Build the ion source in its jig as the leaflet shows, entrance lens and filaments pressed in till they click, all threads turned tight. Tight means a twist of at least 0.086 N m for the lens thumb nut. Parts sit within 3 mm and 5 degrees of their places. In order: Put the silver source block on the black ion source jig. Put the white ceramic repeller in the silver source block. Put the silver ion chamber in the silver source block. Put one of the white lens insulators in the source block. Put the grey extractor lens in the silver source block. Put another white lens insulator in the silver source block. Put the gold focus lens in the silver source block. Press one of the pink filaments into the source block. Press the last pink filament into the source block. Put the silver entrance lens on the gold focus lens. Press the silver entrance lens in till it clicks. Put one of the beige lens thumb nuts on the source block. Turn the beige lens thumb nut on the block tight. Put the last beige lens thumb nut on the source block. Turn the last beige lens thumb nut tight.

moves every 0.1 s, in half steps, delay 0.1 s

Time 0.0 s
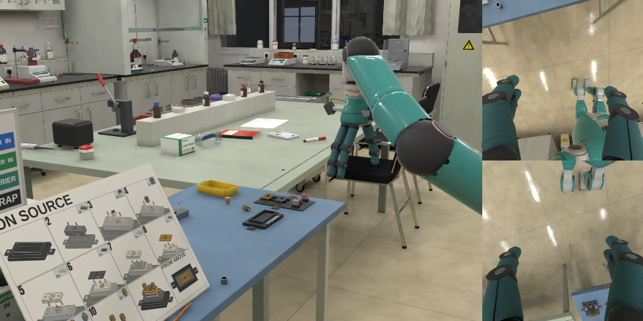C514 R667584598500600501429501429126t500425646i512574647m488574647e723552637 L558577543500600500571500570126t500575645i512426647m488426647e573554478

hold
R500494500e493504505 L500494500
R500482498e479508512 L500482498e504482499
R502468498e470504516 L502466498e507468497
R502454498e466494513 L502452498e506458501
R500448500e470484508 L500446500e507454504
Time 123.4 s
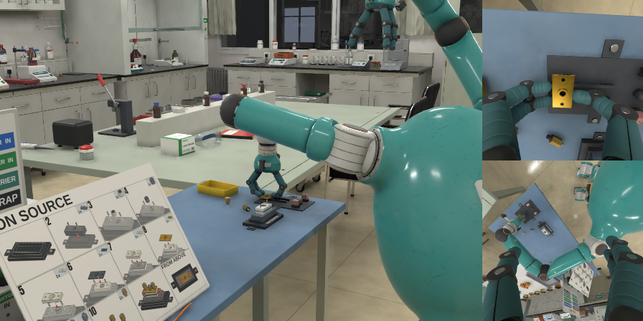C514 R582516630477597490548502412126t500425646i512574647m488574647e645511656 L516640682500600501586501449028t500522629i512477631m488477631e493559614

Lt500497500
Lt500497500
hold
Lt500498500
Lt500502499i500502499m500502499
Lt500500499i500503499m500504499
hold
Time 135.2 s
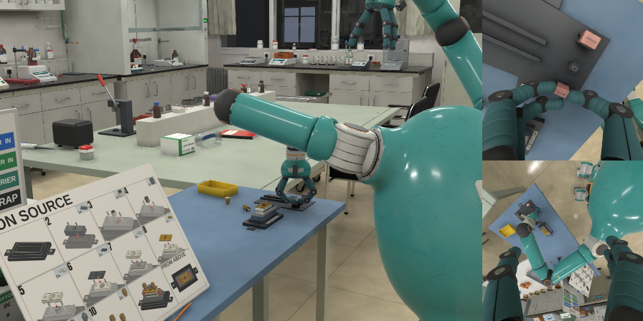C514 R582516630477597490548502412126t500425646i512574647m488574647e645511656 L537638658501600500599499485006t500514628i512484631m488497625e489555606

Lt500491495i500513494m500499501
Lt500493496i500512495m500497502
L500492500t500495497i500510496m500496502
L500474500t500496498i500509497m500496503
L500448500t500497498m500497502e501472486
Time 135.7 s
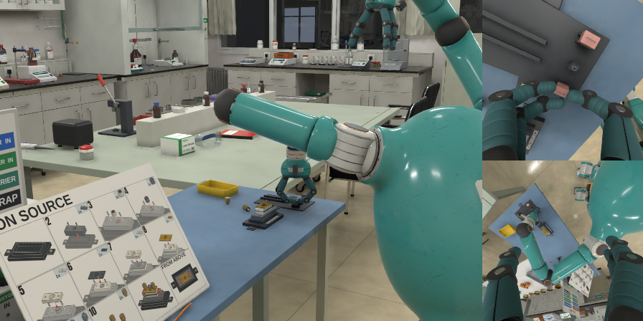C514 R582516630477597490548502412126t500425646i512574647m488574647e645511657 L537637658501600500599499485007t500514629i512484631m488495627e489554605

L498424500i500508496m500497501e502462480
L485420483t500497498
L459434454i500507497
L439458432
L431482420t500496498i500508496
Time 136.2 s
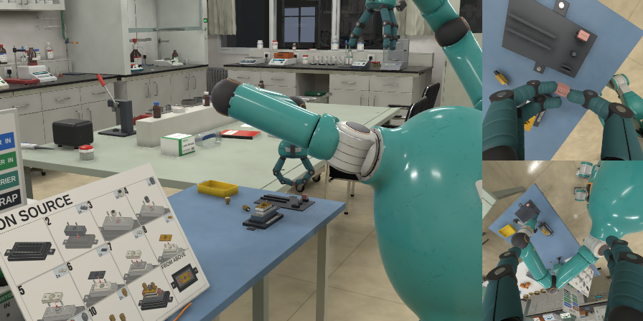C514 R582516630477597490548502412126t500425646i512574647m488574647e645511656 L531619652501600500599499485009t500515629i512485631m488491629e485547590

L428494417m500501500
L428500417t500495497i500509496m500502500
L430504417498498502500
L433508422t500494497
L448520440
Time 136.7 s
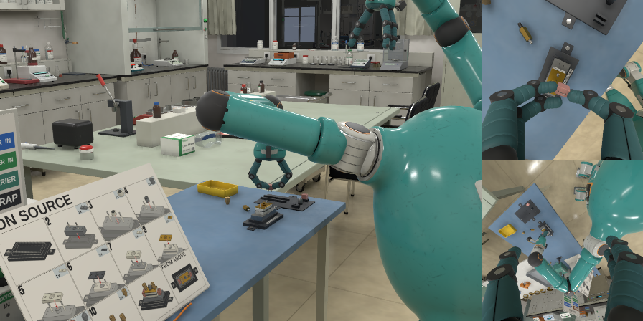C514 R582516630477597490548502412126t500425646i512574647m488574647e645511656 L512619629501600500599499486009t500515629i512485631m488493629e481553559

L472538467
L492544490t500495498i500508496m500499500
L498536500t500496498
L500522500
L500508500
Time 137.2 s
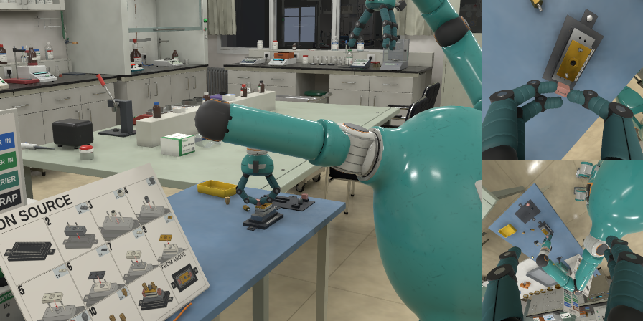C514 R582516630477597490548502412126t500425646i512574647m488574647e645511656 L506627623500600499599500486009t500515630i512485632m488493629e481554555

L500502500
hold
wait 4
L502502500502502500500
L502508500504502501500
L500512500503500503500
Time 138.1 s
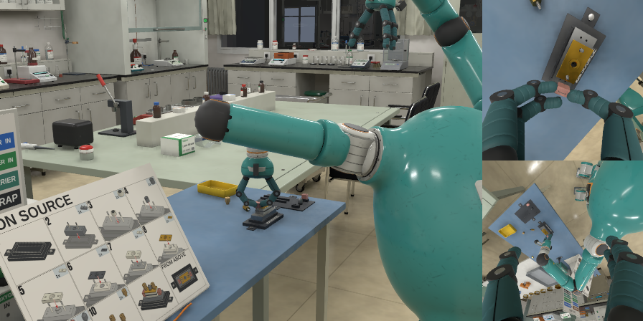C514 R582516630477597490548502412126t500425646i512574647m488574647e645511656 L507628623500600500599500485009t500515630i512485632m488492629e481554554

L500512500
L500512500502500500500
L500512500
L500510500
L500506500
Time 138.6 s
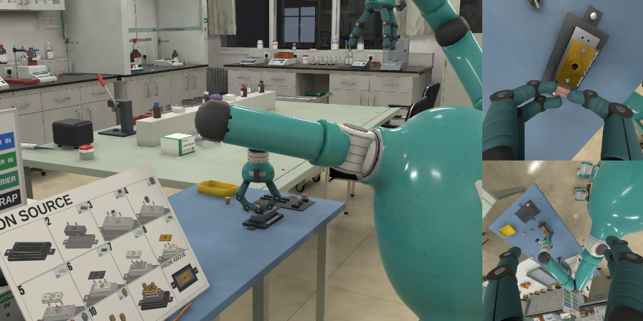C514 R582516630477597490548502412126t500425646i512574647m488574647e645511656 L507631623499600502599501485009t500515630i512485632m488492629e481555554

L500504500
hold
L500504500
L500506500
L500506500
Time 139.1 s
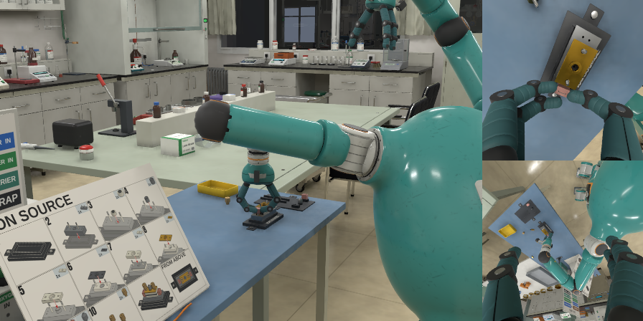C514 R582516630477597490548502412126t500425646i512574647m488574647e645511656 L507632623499600502599501485009t500515630i512485632m488492629e481555555

L500504500
L500504500
hold
hold
L500500500
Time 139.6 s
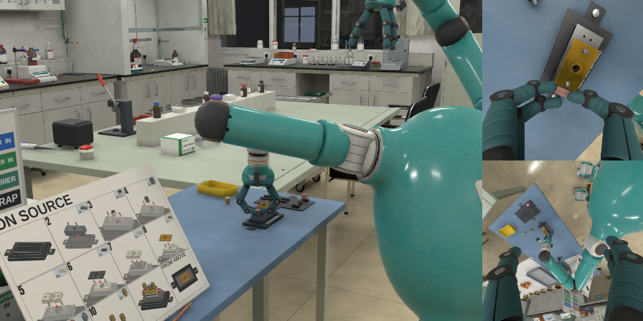C514 R582516630477597490548502412126t500425646i512574647m488574647e645511656 L507634623499600502599501485009t500515630i512485632m488492629e481555555

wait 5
Lt500493496i500511494m500502499
Lt500488493i500515492m500506497
Lt500485491i500517490m500509495
Lm500507496
Lt500484491i500519489m500505498
Lt500484490i500520488
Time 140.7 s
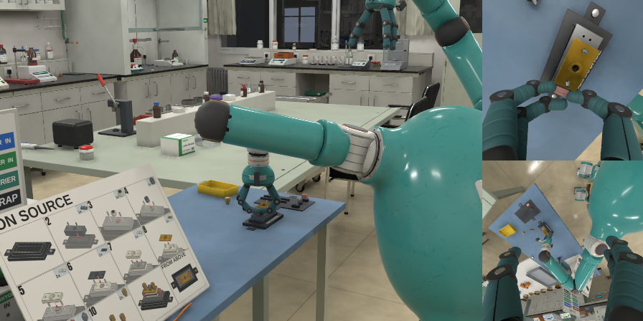C514 R582516630477597490548502412126t500425646i512574647m488574647e645511656 L507633623499600502599501485004t500513630i512484632m488500624e481555555

hold
hold
L498506502
L498508502
L498510500
L498512500
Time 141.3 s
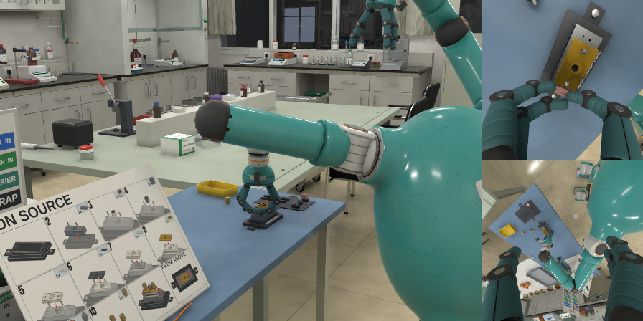C514 R582516629477597490548502412126t500425646i512574647m488574647e645511656 L507634623499600502599501485003t500513630i512484632m488501625e481555555

L498516500
hold
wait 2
L498506502
L498502502t500486492
L498500502498500500500
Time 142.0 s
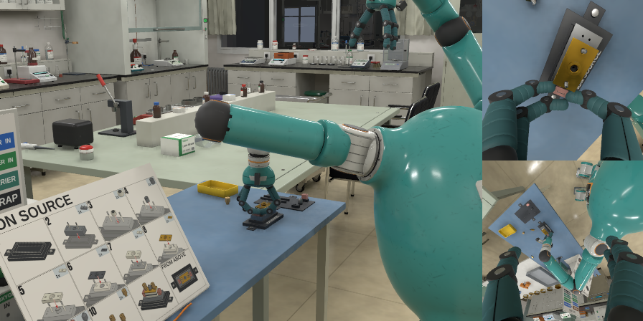C514 R582516630477597490548502412126t500425646i512574647m488574647e645511657 L507634623499600502599501485003t500512630i512483632m488501625e481555555

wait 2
Lt500489493i500517491
Lt500496498i500506498
Lt500501500i500499500m500499500
Lt500502500i500498500m500498500
Lt500504500i500496500m500496500
Lt500505500i500495500m500495501
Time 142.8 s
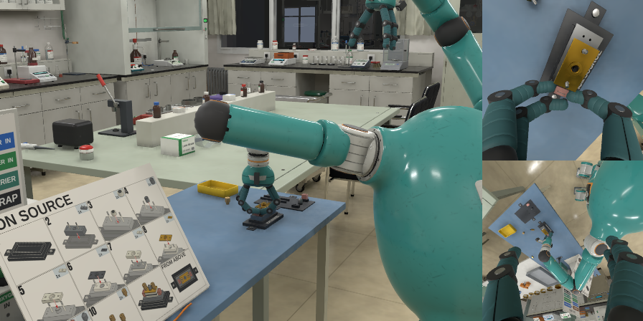C514 R582516630477597490548502412126t500425646i512574647m488574647e645511656 L507634623499600502599501485007t500515630i512482632m488500625e481555555

Lt500511501i500492499m500483503
Lt500511501i500496499m500483505
Lt500508500i500500499m500485504
Lt500501499m500491503
Lt500498499
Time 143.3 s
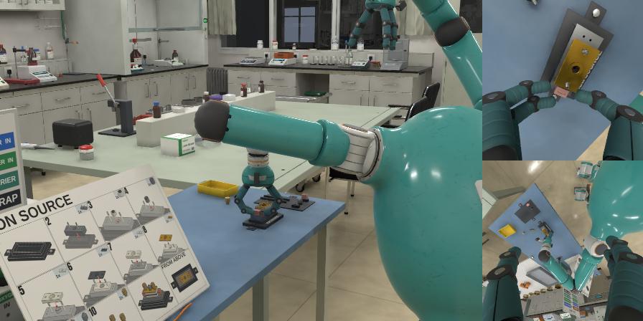C514 R582516630477597490548502412126t500425646i512574647m488574647e645511656 L507634623499600502599501485029t500526630i512477631m488481630e481555555

Lt500497499
hold
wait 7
L500496500
L500480500
L500462500500502500500
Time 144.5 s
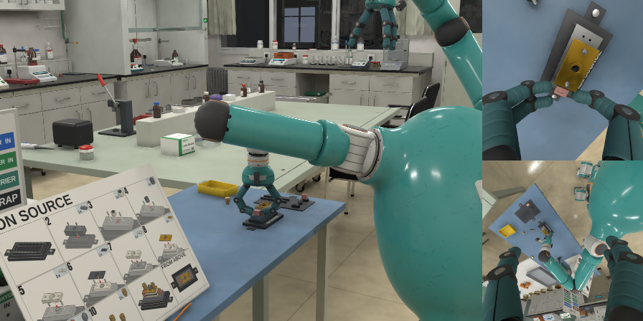C514 R582516630477597490548502412126t500425646i512574647m488574647e645511656 L507632623499600502599501485027t500523629i512478631m488479630e481555555

L503442503500508500500
L511430515500516500500
L532444542498524500500
L552470571498528500500
L563488585498530500500
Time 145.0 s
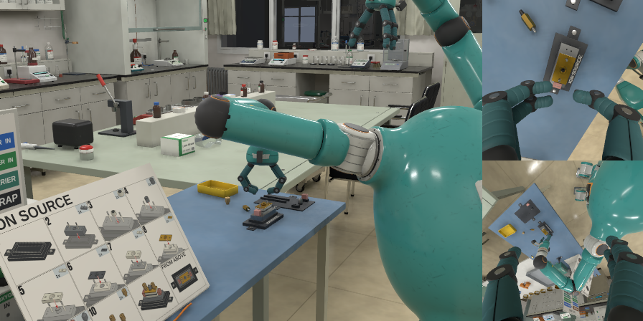C514 R582516629477597490548502412126t500425646i512574647m488574647e645511656 L513619631499600501595501469027t500523629i512478631m488479630e481552564

L567496588500532500500e511482621
L567500586500532500500
L567500586500530500500
L565502586500530498500
L565502586500530498500
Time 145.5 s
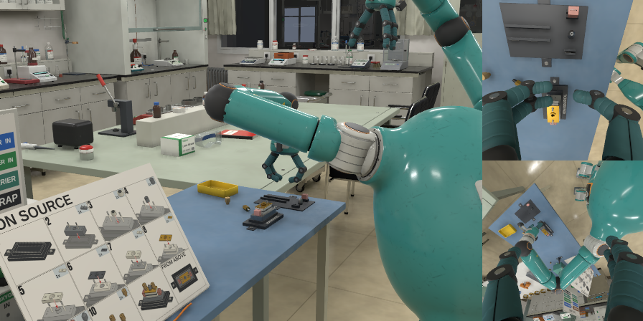C514 R582516630477597490548502412126t500425646i512574647m488574647e645511656 L531618655500600500582500443027t500523629i512478631m488479630e486550595

L566504584500530500500
L564510581502530500500e552502591
L553526569502528500500
L536540549502524500500
L519544525500516500500
